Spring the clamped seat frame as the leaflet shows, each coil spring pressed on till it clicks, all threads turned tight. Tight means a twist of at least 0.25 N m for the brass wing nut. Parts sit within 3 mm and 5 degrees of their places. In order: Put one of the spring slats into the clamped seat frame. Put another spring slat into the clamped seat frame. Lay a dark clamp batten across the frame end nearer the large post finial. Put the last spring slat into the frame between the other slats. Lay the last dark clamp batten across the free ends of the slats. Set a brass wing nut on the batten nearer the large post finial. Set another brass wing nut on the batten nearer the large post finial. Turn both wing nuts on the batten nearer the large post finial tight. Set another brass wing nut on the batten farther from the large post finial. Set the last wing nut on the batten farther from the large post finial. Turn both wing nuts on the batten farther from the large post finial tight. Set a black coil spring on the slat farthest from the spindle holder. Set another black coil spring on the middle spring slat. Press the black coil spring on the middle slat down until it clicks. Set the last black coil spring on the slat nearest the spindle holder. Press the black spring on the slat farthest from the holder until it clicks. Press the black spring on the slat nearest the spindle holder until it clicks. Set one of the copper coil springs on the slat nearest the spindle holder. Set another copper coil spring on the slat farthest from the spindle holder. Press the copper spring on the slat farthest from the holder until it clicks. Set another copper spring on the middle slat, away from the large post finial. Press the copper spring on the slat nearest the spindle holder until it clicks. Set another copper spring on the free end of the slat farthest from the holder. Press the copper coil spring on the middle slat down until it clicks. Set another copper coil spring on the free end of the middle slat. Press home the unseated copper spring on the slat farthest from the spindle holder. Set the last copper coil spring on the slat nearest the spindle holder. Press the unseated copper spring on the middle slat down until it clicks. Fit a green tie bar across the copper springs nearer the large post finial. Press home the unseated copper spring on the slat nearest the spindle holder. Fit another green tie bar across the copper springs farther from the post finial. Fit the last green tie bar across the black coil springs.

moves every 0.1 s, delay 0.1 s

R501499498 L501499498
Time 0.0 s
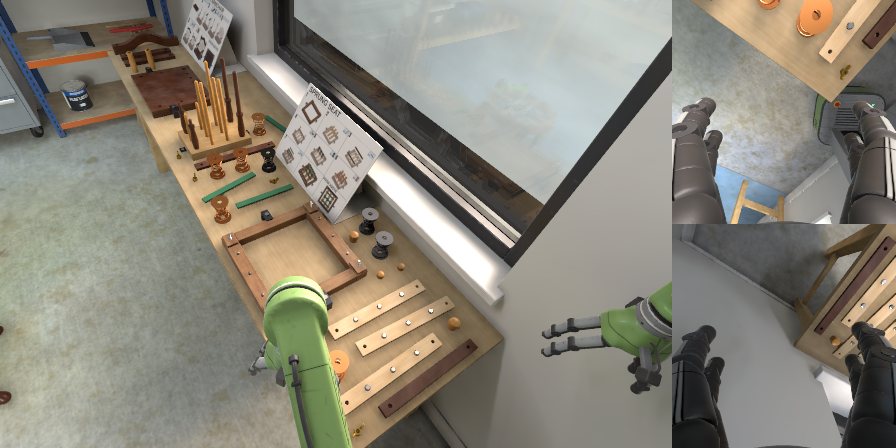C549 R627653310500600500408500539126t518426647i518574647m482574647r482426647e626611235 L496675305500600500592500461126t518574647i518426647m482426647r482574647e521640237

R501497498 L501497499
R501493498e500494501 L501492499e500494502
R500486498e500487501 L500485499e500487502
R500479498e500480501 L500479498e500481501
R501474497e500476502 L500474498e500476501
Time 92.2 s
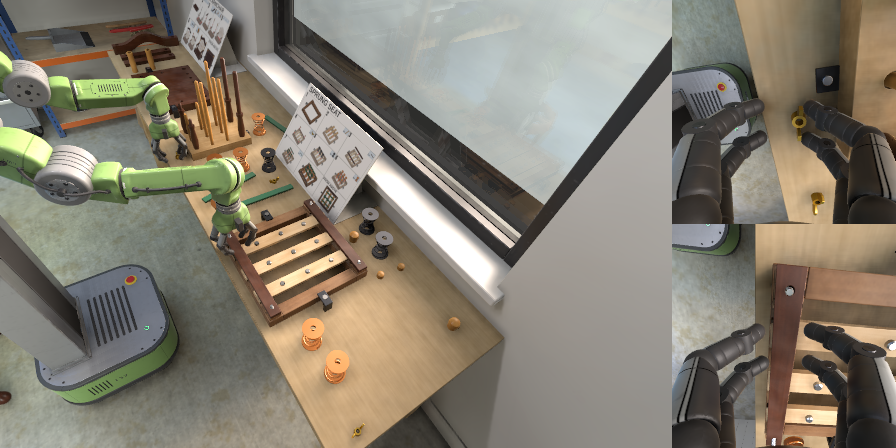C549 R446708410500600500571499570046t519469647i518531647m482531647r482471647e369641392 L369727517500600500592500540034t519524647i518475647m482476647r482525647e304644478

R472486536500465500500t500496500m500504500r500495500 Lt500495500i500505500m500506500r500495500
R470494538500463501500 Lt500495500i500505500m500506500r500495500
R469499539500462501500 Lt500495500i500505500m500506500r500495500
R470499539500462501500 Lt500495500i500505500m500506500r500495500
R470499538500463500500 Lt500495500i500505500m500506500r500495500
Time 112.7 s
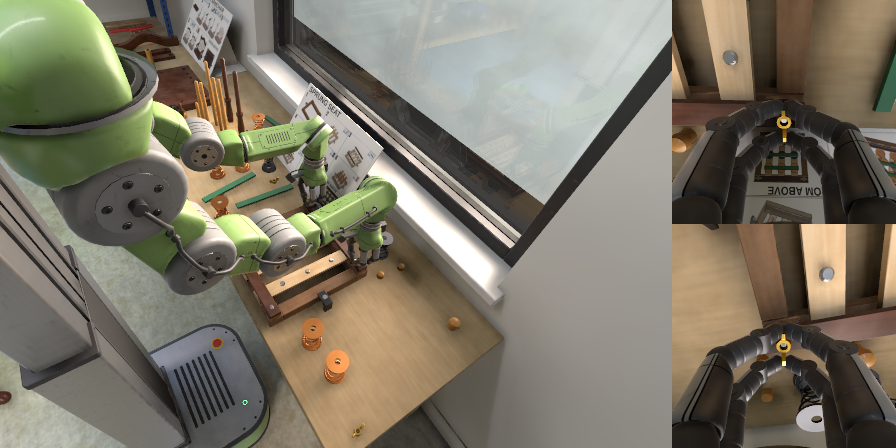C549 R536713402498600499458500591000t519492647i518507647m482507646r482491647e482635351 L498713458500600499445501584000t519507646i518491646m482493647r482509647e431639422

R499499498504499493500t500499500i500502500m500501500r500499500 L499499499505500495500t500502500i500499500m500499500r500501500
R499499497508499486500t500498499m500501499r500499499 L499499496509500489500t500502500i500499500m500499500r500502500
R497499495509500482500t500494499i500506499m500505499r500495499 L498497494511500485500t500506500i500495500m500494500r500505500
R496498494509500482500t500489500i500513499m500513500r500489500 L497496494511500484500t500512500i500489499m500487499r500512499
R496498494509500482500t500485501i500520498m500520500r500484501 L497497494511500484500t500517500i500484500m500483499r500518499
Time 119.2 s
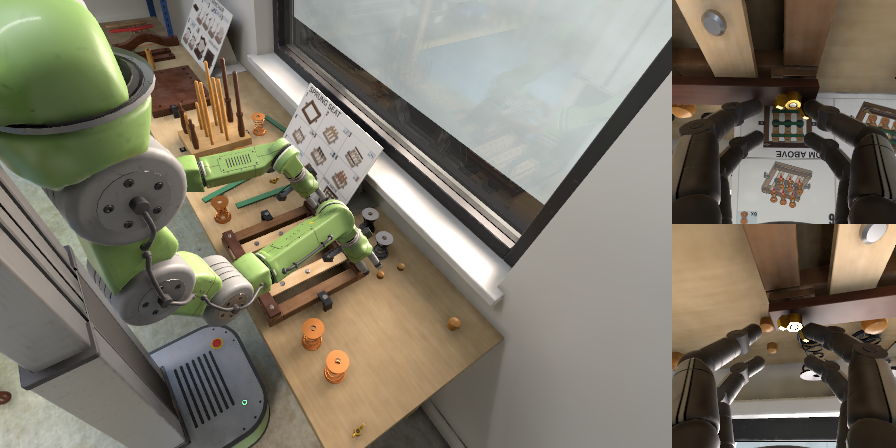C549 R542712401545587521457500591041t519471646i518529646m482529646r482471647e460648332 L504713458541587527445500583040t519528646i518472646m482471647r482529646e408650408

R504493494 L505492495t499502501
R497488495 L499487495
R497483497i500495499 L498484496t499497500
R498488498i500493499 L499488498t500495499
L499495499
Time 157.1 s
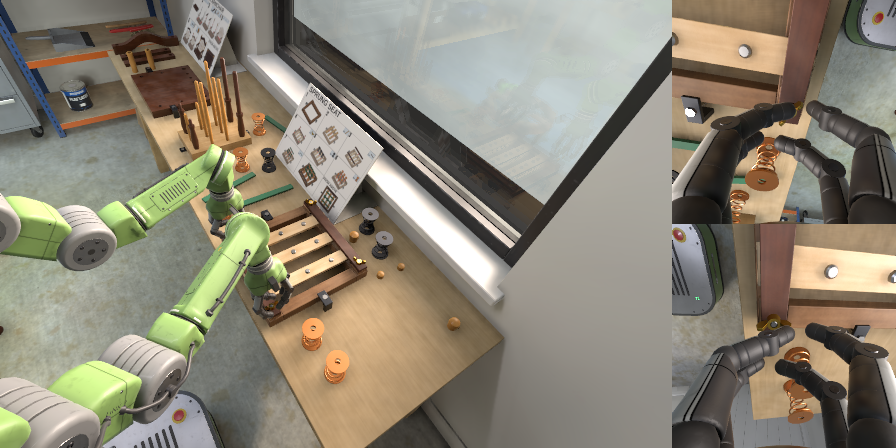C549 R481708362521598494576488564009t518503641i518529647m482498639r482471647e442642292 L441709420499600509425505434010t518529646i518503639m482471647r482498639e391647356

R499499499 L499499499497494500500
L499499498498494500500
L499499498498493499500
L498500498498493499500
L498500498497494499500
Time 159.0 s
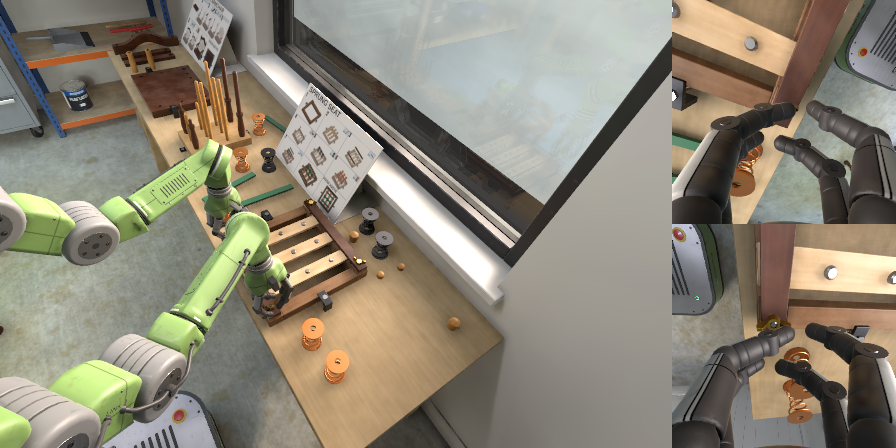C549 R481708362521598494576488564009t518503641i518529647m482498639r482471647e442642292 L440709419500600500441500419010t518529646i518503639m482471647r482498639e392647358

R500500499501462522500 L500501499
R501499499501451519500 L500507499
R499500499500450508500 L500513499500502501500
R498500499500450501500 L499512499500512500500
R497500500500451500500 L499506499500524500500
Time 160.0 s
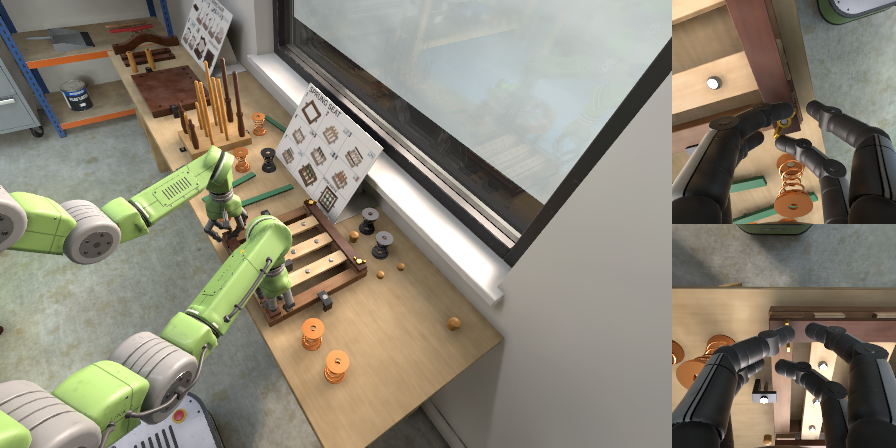C549 R479709362500600500429500570009t518503641i518529647m482498639r482471647e446640292 L440714419500600500400500490012t518529646i518501640m482471647r482499639e392646359

R498500500500451500500 L499499499500550500500i500506496r500495499
R497500500500450499500 L499499499500543500500i500508495r500493498
R497501500501453499500 L500500499500535500500i500511494r500491496
R498507499500470500500 L500500498500531500500r500489494
R499514498500490500500 L499500498500530500500
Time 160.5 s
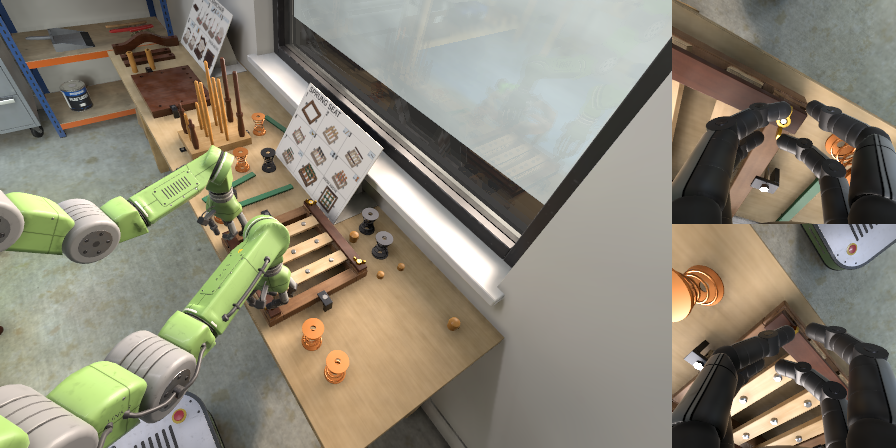C549 R478710363500600500400500500009t518503641i518529647m482498639r482471647e446640293 L440714419500600500419500558015t518529646i518498640m482471647r482501641e392645359

R500512499500510500500 L499501499500530500500
R500506499500524500500 L500501499500530500500i500508496r500494495
R500501499501537500500 L500501498500530500500i500512495r500491494
R500500499501546500500 L499501498500529500500i500512494r500487492
R500500499500551500500 L499502499500519501500r500486493
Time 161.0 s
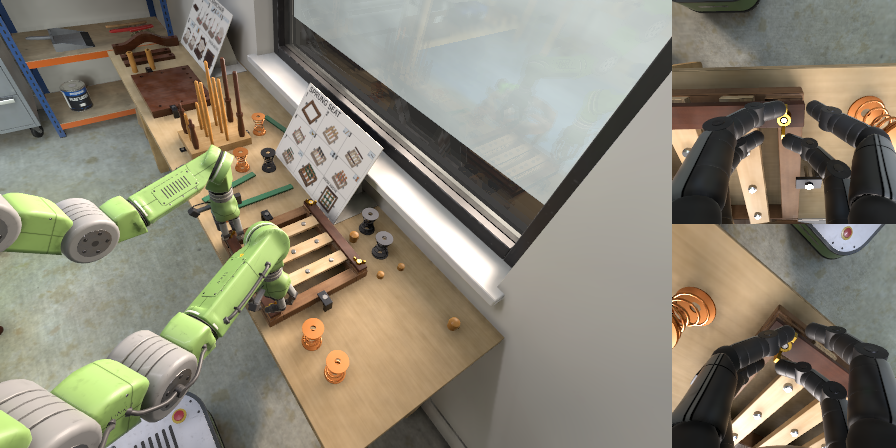C549 R478714363500600501410500545010t518502641i518529647m482499639r482471647e446640293 L440713419501600500457500590021t518529646i518492643m482471647r482507643e392645359

R500500500500552501500t500500499m500498499 Lr500486492
R500500500500552501500 Lr500486493
R500500499500551500500t500500499m500496498
R500500499500552500500t500501500m500494497
R500500499500551500500t499504500m500492496
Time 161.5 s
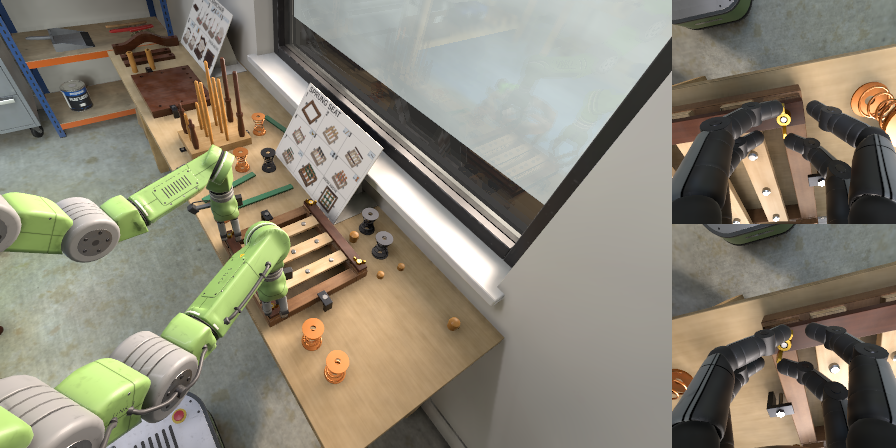C549 R478714363500600500481500598014t519498643i518529647m482500640r482471647e446641293 L441713419500600500463500593022t518529646i518491643m482471647r482508643e392645359

R500501499500543500500t499508498m500489494
R500501499500535500500
R500502499500531500500
R500502499500529500500t499512492m500492496
R499503499500524500500t499518487m500488493
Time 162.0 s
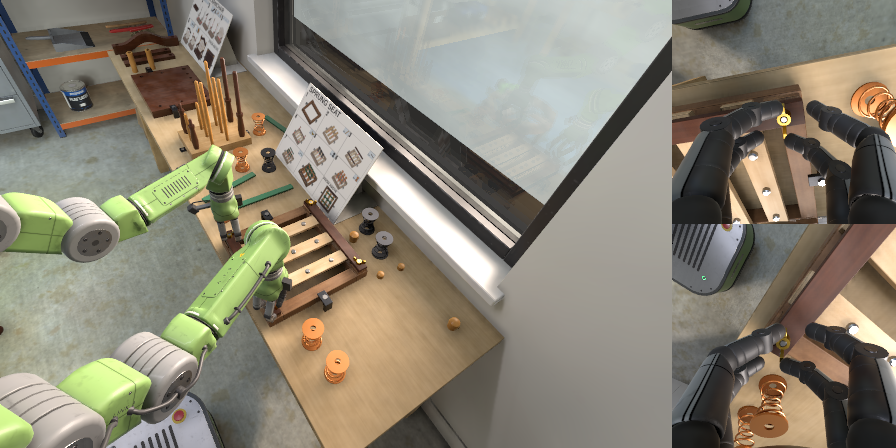C549 R478713363500600501542499591019t519493646i518529647m482504642r482471647e446641293 L441713419500600500463500593022t518529646i518491643m482471647r482508643e393645359

R499503499500519500500
R500503500500511500500m500486493
Rm500486493
Rm500486493
hold
Rt499515492m500489495 Li500512495r500489495
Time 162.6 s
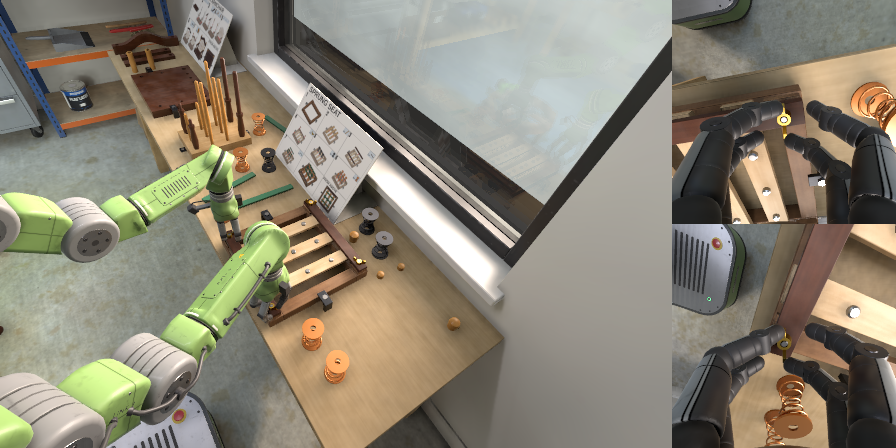C549 R478713362500600500556500583019t519494644i518529647m482507642r482471647e446642293 L441713419500600500463500593022t518529646i518491643m482471647r482508643e393645359

Rt500505498m500496499 L498503499499501500500i500504499r500496499
R500503501t500499500i500501500m500500501 L498504499i500499500r500501500
Rt500499500i500502500m500501500r500498500 Lt500502500i500499500m500498500
R500501499t500499499i500503500m500502500r500497500 L499501498t500503500i500499500m500497500r500501500
R502495498500498500500t500499499i500503500m500502500r500496500 L500495498t500504500i500499500m500496500r500501500
R505488496500494500500t500493500i500506500m500509501r500494500 L501488496t500504500i500493501m500495500r500507501
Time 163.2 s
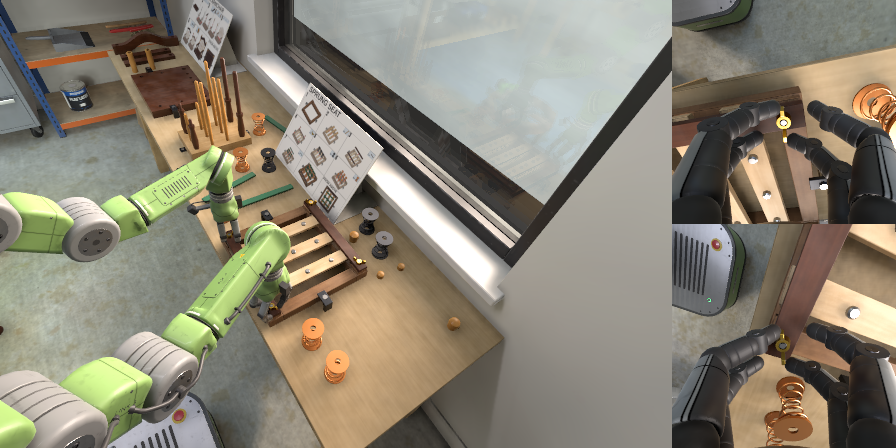C549 R478714363500600500557500582025t519490645i518531647m482509642r482469647e446642293 L440714419500600499464501593027t518531646i518488644m482469647r482511643e392645359

R511480492500487500500t500479501i500511500m500518503r500489500 L504481489t500502500i500484502m500498500r500517502
R517476488500481500500t500474501i500515500m500524503r500485500 L508478481t500499500i500483502m500501500r500517502
R524481484500474500500t500476501i500517500m500525503r500483500 L513482471t500498500r500513502
R528488482500468500500t500487501i500511500r500489500 L518490462t500498500m500502500
R532495481499464500500i500504500m500510501r500496500 L522496453i500497501r500503501
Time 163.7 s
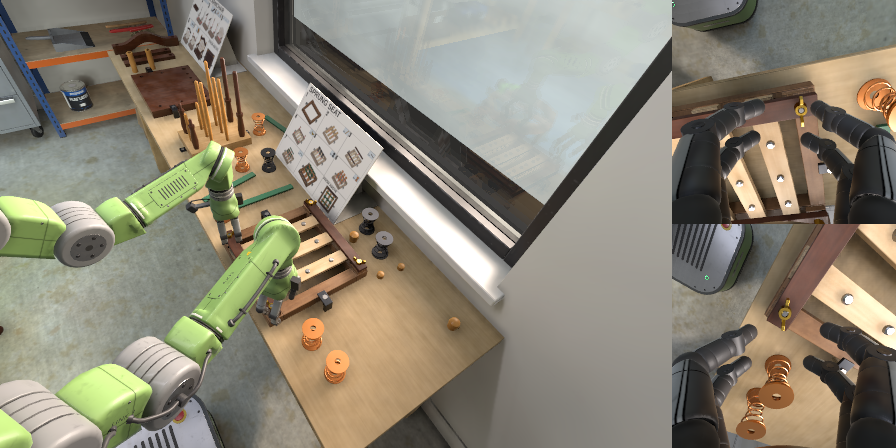C549 R486705358500600501527500596070t519461646i518548647m482535646r482451647e449641289 L444706410500600500464500593045t518532646i518471646m482468647r482529646e391645353

R532498481499463500500i500499500r500501500 L524499448
R532500481500464500500i500497500m500502500r500503500 L525499446
R530500481500465499500i500496500r500504500 L524499449r500501500
R525499484500470499500i500495500r500505500 L520499457499500499500
R520500487500476499500i500495500r500505500 L516500465
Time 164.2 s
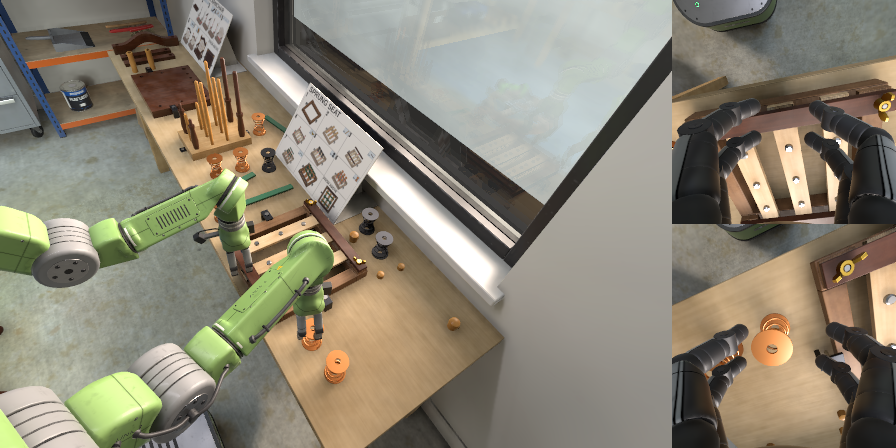C549 R502704348500600500465500594072t519458647i518547647m482541647r482452647e455640287 L456705384499600500464500593046t518531646i518469647m482469647r482530647e389646345

R514499492500484500500i500496500r500505500 L511500475
R508499495500490500500i500497500 L506500485
R504499497 L502500493
R501500498500498499500
hold
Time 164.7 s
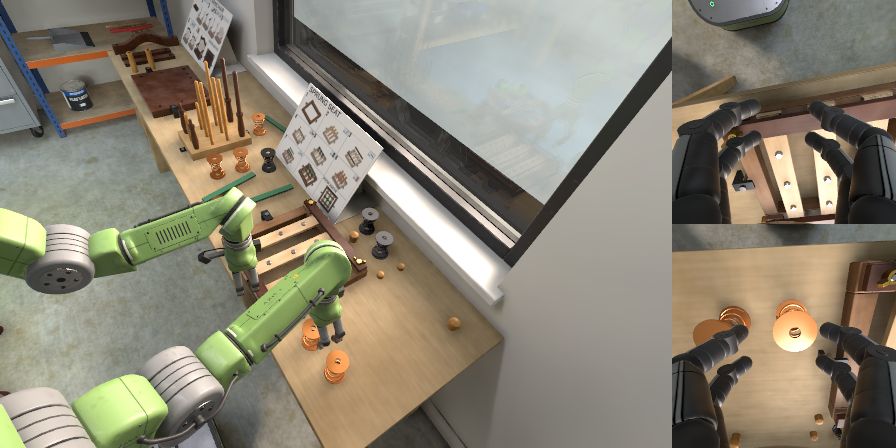C549 R508704345499600501446499584068t519458647i518542647m482542647r482457647e457639286 L460705375500600499464500593046t518531646i518469647m482469647r482531647e389647343

hold
R499499500
B504502500
B510505500
B519508500
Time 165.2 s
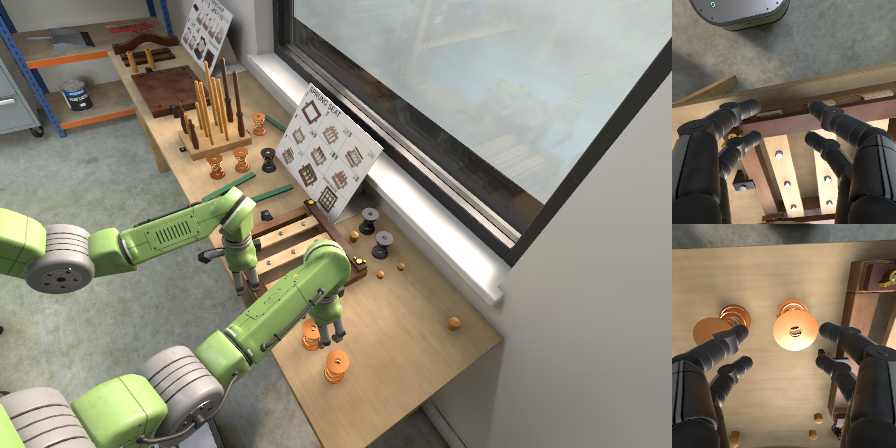C549 R508704345500600501445500584068t519458647i518542647m482542647r482458647e457639287 L460705376500600499464501593046t518531646i518469647m482469647r482531647e389647344

B526512500
B534515500
B540518500
B546521500
B550523500
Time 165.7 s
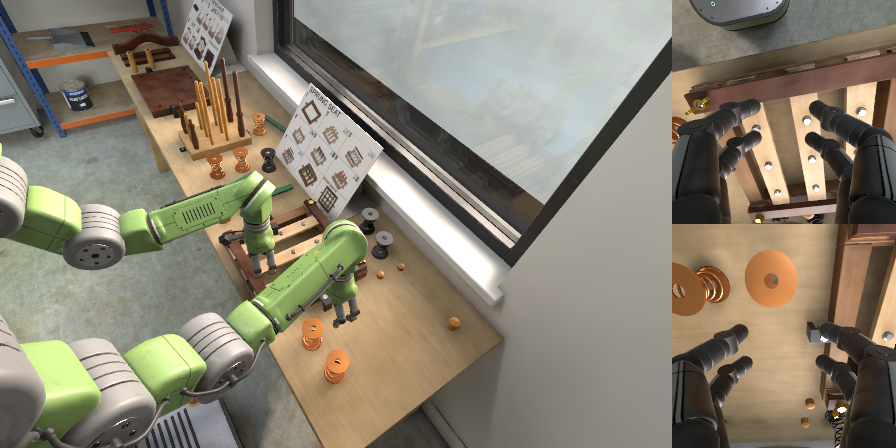C549 R518704360500600500445500584068t519458647i518542647m482542647r482458647e466639300 L470705391500600499464501593046t518531646i518469647m482469647r482531647e398647357

B554525500
B556525500
R499499499 B558526500
B558526500
B557526500
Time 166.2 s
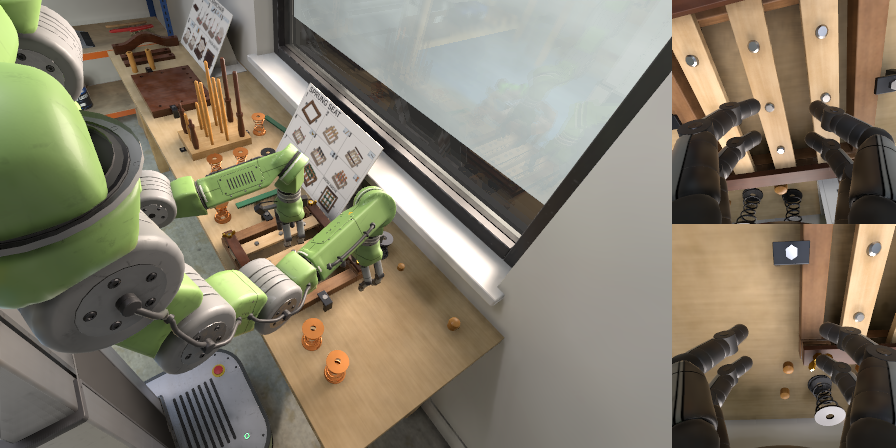C549 R536704390500600500445500584068t519458647i518542647m482542647r482458647e485639331 L488705420500600499464501593046t518531646i518469647m482469647r482531647e418647388

B555525499
B552524499
B548522500
B543520500
B537517500
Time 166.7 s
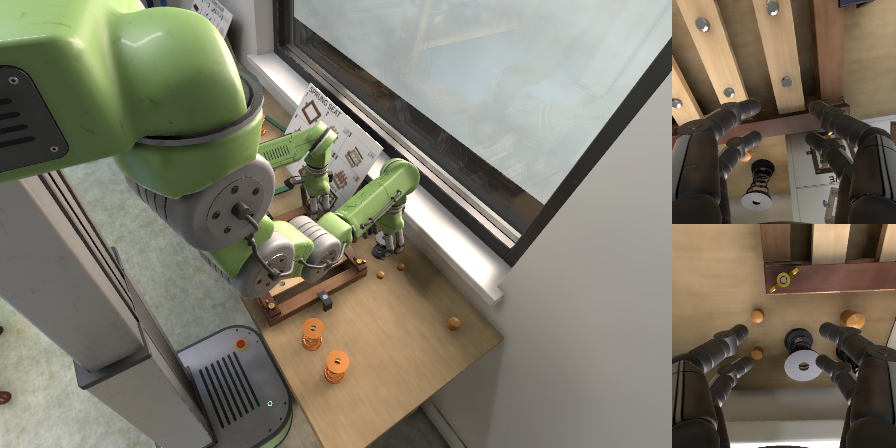C549 R552704414500600500446500584068t519458647i518542647m482542647r482458647e500639355 L503705444500600499464501593046t518531646i518469647m482469647r482531647e433647412

B530514500
B523510500
B515507500
B507503500
hold
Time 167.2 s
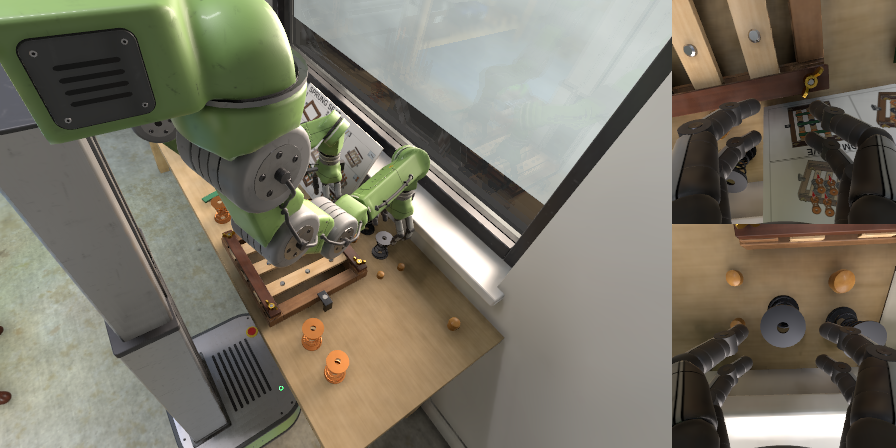C549 R558705424500600500446500584068t519458647i518542647m482542647r482458647e506639365 L510705454500600499464501593046t518531646i518469647m482469647r482531647e439647422

hold
hold
hold
hold
hold
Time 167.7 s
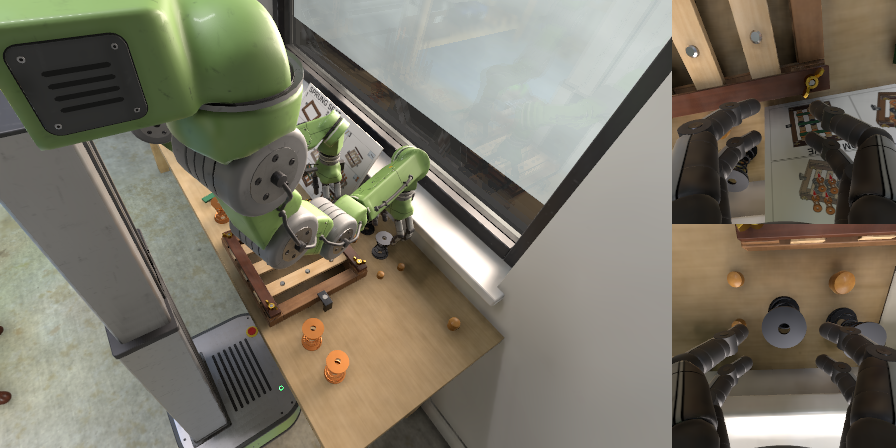C549 R558704423500600500446500584068t519458647i518542647m482542647r482458647e507639365 L510705454500600499464501593046t518531646i518469647m482469647r482531647e439647422

hold
hold
hold
hold
R498497498
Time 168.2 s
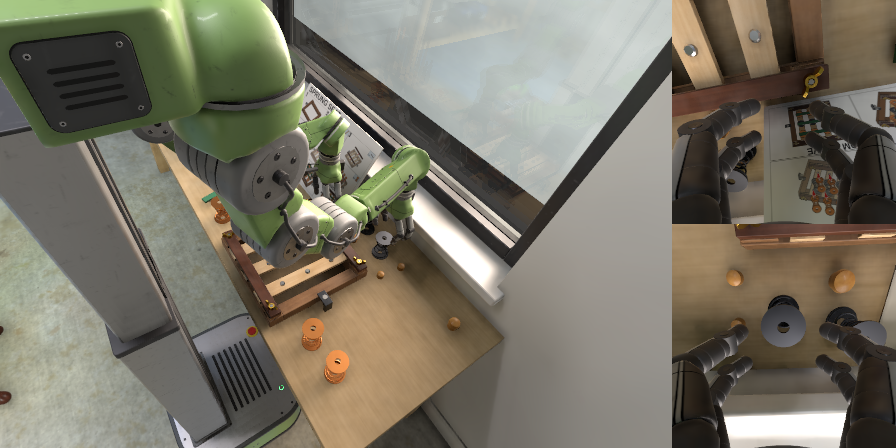C549 R558704423500600500446500584068t519458647i518542647m482542647r482458647e507639365 L509705454500600499464501593046t518531646i518469647m482469647r482531647e439647422

R496495497
R494495495500499500500
R494496495
hold
hold
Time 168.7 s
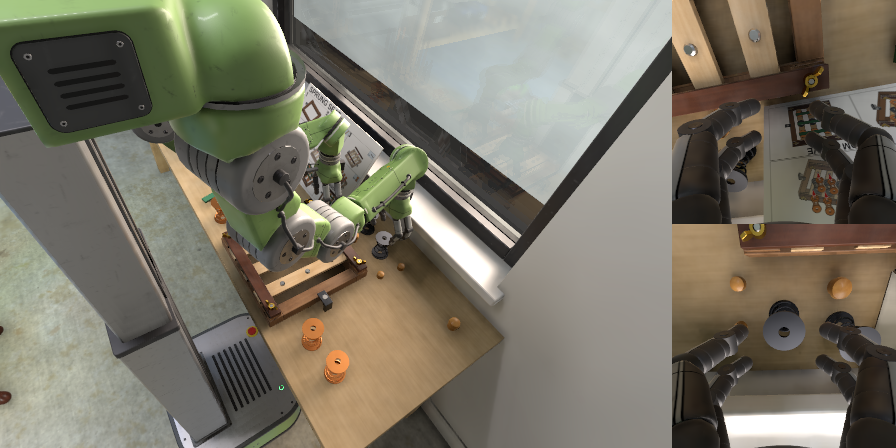C549 R556702422500600500445500583068t519458647i518542647m482542647r482458647e505640363 L510705454500600499464501593046t518531646i518469647m482469647r482531647e439647422

hold
hold
R500509499t500505500i500495500m500495500r500505500
R499518499499500500500 L499499499501500500500
R499522499t500505500i500495500m500495500r500505500
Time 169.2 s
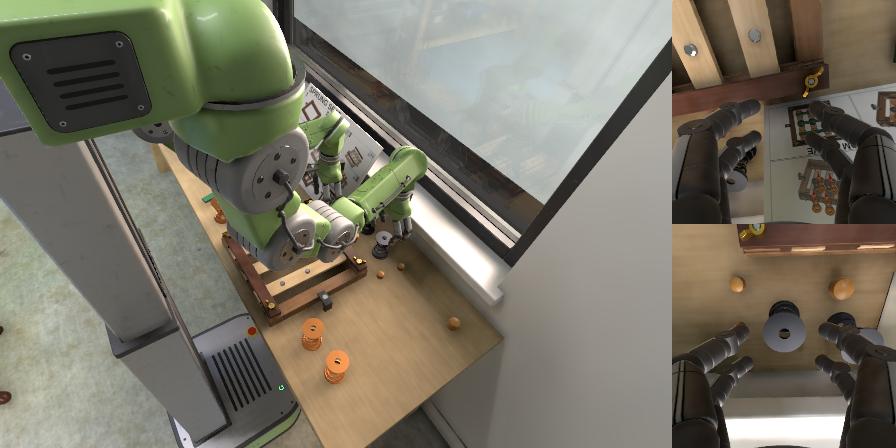C549 R556706422500600500445500583061t519462647i518539647m482539647r482461647e505640363 L510705454500600500464500593046t518531646i518469647m482469647r482531647e439647422

R499519500t500505500i500495500m500495500r500505500
R499515499t500505500i500495500m500495500r500505500
R499510499t500505500i500495500m500495500r500505500
R499505499t500505500i500495500m500495500r500505500
R500502500t500505500i500495500m500495500r500505500
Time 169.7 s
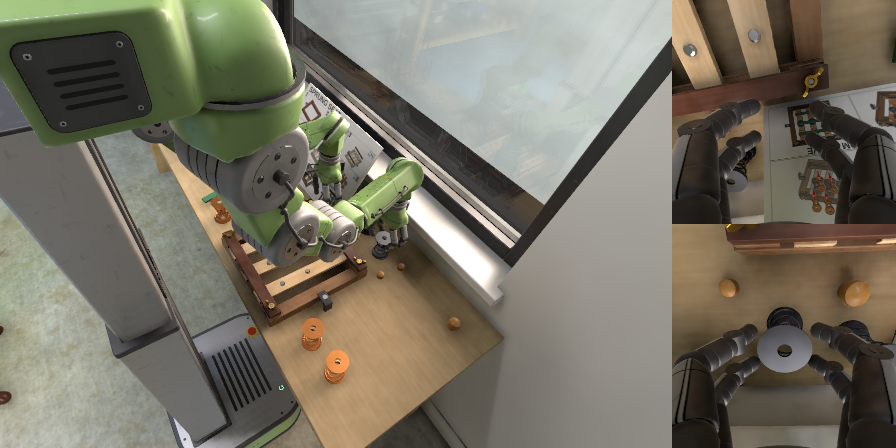C549 R556713422500600499445501583049t519468647i518533647m482533647r482467647e505641364 L510705454500600500464500593046t518531646i518469647m482469647r482531647e439647422

Rt500506500i500495500m500495500r500505500
Rt500506500i500495500m500495500r500505500
Rt500506500i500494500m500495500r500506500
Rt500506500i500494500m500495500r500506500
Rt500501500i500494500m500499500r500506500
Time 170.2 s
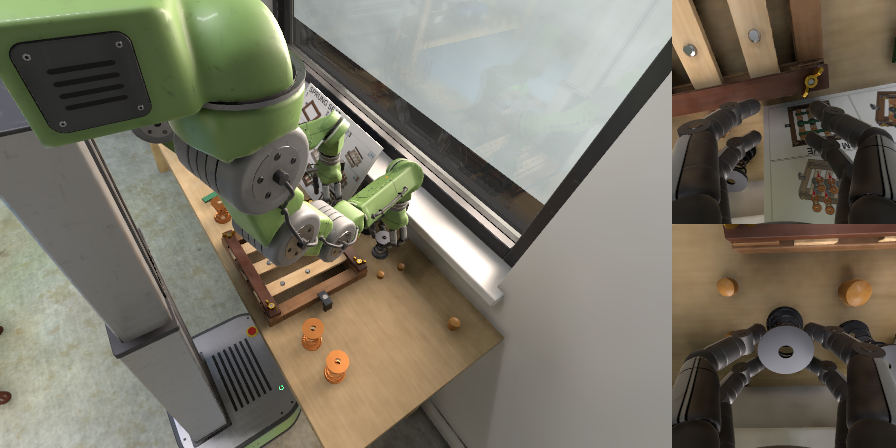C549 R556714422500600499445500583034t519476647i518526647m482526647r482474647e506641364 L510705454500600500464500593046t518531646i518469647m482469647r482531647e439647422

Ri500500499r500506500
Rt500500499r500506500
Rt500504499i500497499m500497499r500502499
Rt500514495i500480494m500482494r500515494
Rt500522492i500468488m500470488r500526488
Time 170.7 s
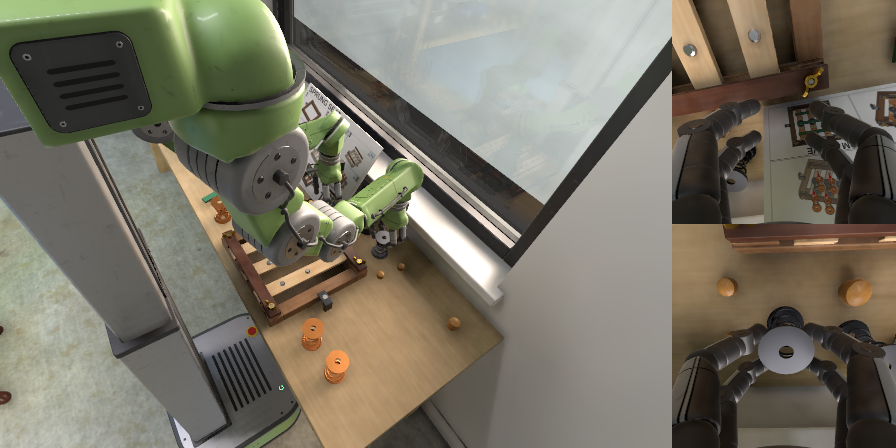C549 R556714422500600499445500583033t519476647i518525647m482526647r482480647e506641364 L510705454500600500464500593046t518531646i518469647m482469647r482531647e439647422

Rt500520492i500469487m500470488r500527487
Rm500473489r500527488
Rr500527488
Ri500472488
L499495494500501500500
R499498499 L498491487500503500500
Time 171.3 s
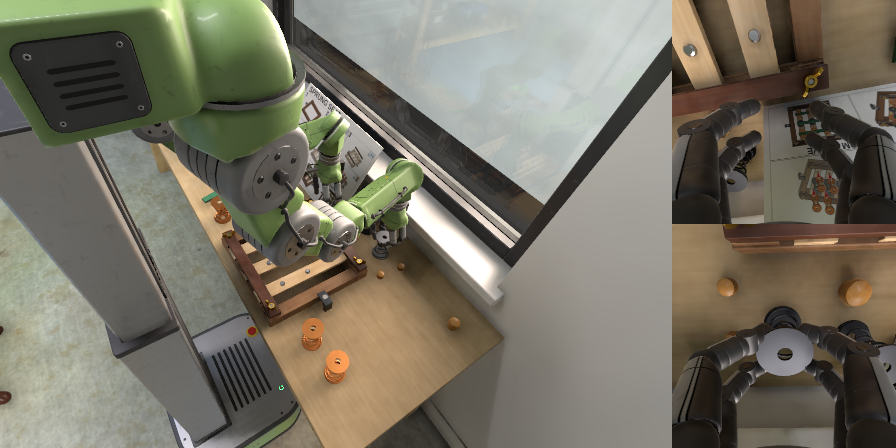C549 R556714422500600499445500583024t519481645i518521646m482521646r482481646e506641364 L510705454500600500464500593046t518531646i518469647m482469647r482531647e439647422

R499494498 L498492476500505500500
R500487495 L499496464500508500500
R502476488 L505498452500511500500
R505467478 L514499445500512500500
R509466466t499519492i500468485m500470486r500531485 L530500449499513500500
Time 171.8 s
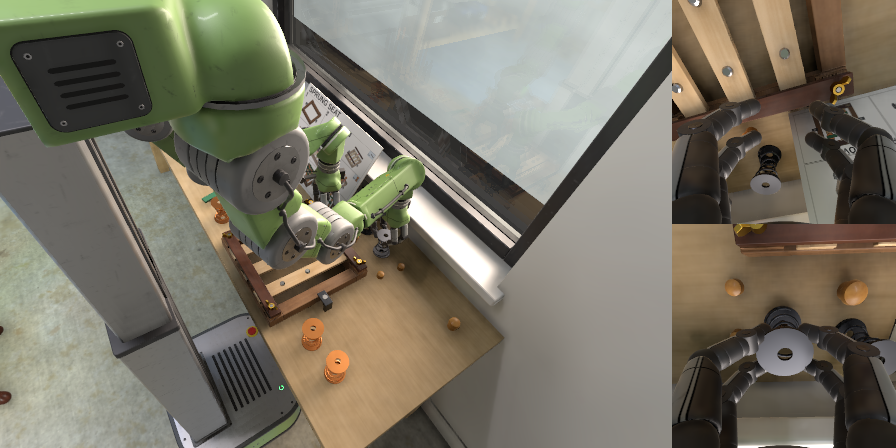C549 R556707419500600500445500583023t520481645i518521646m482521646r482481646e504642360 L510702437500600501477499597046t518531646i518469647m482469647r482531647e436647417

R512471456t499522490i500465482m500467483r500534482 L544500460499514500500
R514481446t499524489i500462480m500464481r500537479 L556499482499515500500
R516490440 L559499506499515500500
R516497437 L553498529499514499500
R516499437 L541498543500513499500
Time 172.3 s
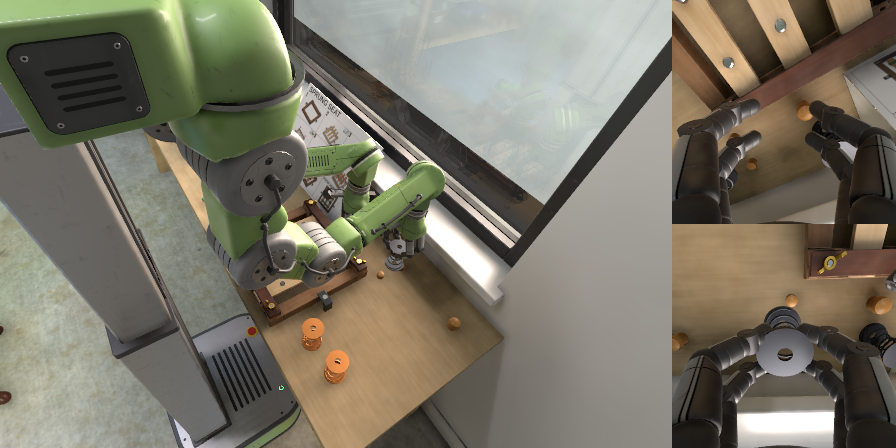C549 R561697397500600500445500583022t520482645i518521645m482521645r482482645e501643350 L531703424499600500499500600046t518531646i518469647m482469647r482531647e455643418

R515499438 L527498547500512498500
R514499441 L516498542500510498500
R511499449 L507498531500507499500
R509499459 L503498520500504499500
R506500472499499500500 L501499510
